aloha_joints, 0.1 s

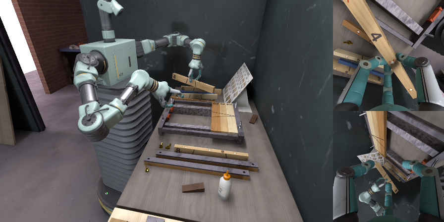R joints 56 44 -56 138 -143 76 64, 432 -34 261, 40 69 -60, -90 17 -40, 72, tips 0 -44 147, 38 22 146, -38 22 147. L joints 105 72 -106 111 -114 108 -103, 396 392 215, -11 -7 -99, -28 -95 10, 12, tips 0 26 147, 6 -6 145, -5 -6 146. Torso joints 435. Base. Camera 779 -850 663, -39 79 -48, 91 42 -3
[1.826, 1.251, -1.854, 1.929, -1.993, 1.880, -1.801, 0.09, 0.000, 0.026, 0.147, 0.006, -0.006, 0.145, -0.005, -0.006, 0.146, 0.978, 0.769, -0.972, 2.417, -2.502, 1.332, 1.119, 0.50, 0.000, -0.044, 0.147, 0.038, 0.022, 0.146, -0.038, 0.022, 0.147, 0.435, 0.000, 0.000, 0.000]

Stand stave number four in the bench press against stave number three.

[1.820, 1.126, -1.838, 1.951, -1.865, 1.805, -1.693, 0.00, 0.000, 0.006, 0.139, -0.011, 0.006, 0.132, 0.013, 0.007, 0.132, 0.985, 0.769, -0.969, 2.419, -2.498, 1.335, 1.120, 0.50, 0.000, -0.044, 0.147, 0.038, 0.022, 0.146, -0.038, 0.022, 0.147, 0.432, 0.000, 0.000, 0.000]
